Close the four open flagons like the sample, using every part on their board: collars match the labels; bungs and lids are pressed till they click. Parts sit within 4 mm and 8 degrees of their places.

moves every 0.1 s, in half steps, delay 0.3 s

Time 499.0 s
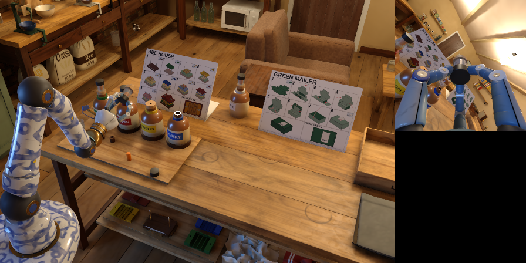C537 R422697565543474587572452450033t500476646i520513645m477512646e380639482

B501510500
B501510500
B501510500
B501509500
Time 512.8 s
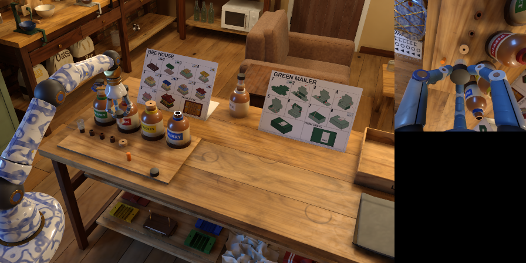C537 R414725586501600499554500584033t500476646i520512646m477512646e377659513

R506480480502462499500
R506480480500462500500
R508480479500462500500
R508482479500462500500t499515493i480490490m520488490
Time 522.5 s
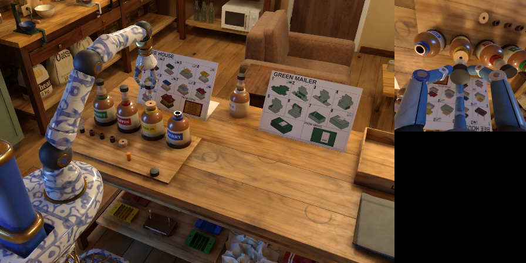C537 R445707614501600502430499572033t500476646i520512645m477512646e403643537

hold
hold
hold
R495512496499500498500
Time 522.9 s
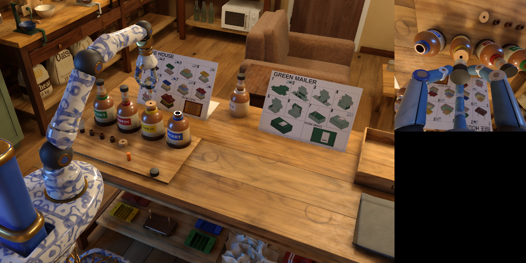C537 R445707614501600502430499572033t500476646i520512645m477512646e403643537

R492520498498500497500
R493524500
R496520498
R500516496
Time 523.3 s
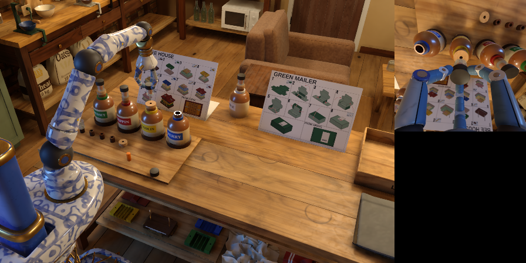C537 R445709614503600501430501572033t500476646i520512645m477512646e402643537

R500510496
R498506497
hold
hold
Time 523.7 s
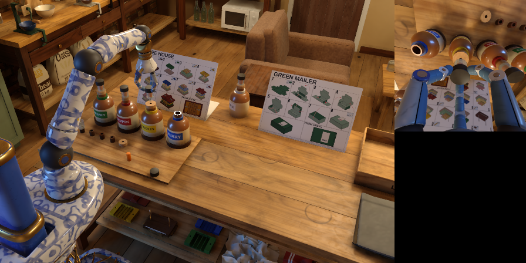C537 R445712614503600501430501572033t500476646i520512645m477512646e403644537

hold
hold
R497500495
R494500494
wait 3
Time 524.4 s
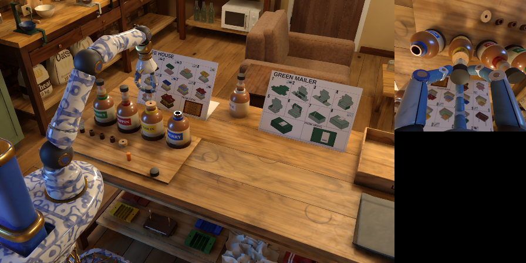C537 R444712614503600501430501572033t500476646i520512645m477512646e402643537

R500504496
R501506497
R501510497
R499512498
R498516497t499516493i481489490m520489490
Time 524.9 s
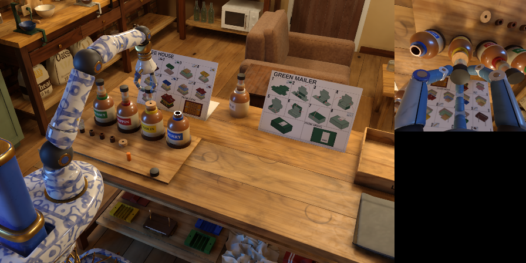C537 R444713614503600501430501572033t500476646i520512645m477512646e402643537

R498518497
R500520496
R498518497
R498516497
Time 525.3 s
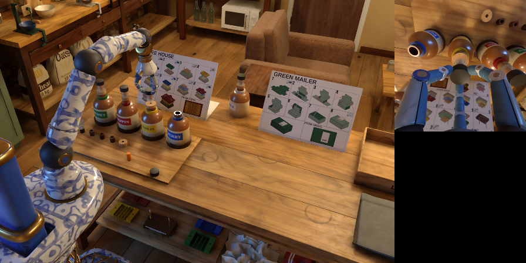C537 R445716614503600501430501572033t500476646i520512645m477512647e403644537

R497514495
R498510497
R498506497
hold
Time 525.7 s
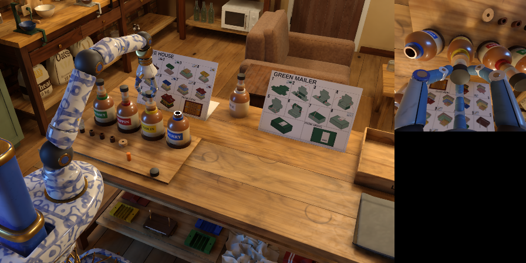C537 R445719614503600501430501572033t500476646i520512645m477512647e403644538

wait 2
Rt500508497i490494496m511495496
Rt500501500i499500500m501500500
Rt500499500i501500500m499500500
Rt500499500i501501500m499501500
Rt500498500i502501500m499501500
